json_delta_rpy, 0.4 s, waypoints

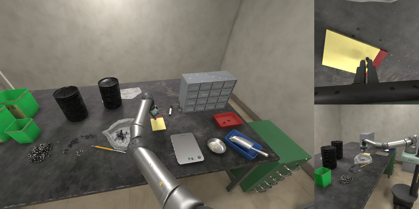R 749 34 47, 11 -22 -97, 88 48 0, 4. Base. Camera 17 136 789, 76 -13 -64, -17 -99 0

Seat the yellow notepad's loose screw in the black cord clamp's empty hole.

{"arm": {"position": {"x": 0.2, "y": 0.7, "z": -2.6}, "rotation": {"roll": 0.2, "pitch": -0.1, "yaw": -0.1}, "grip": 0.00}, "base": {"forward": 0.0, "left": 0.1, "turn_left": 0.0}}
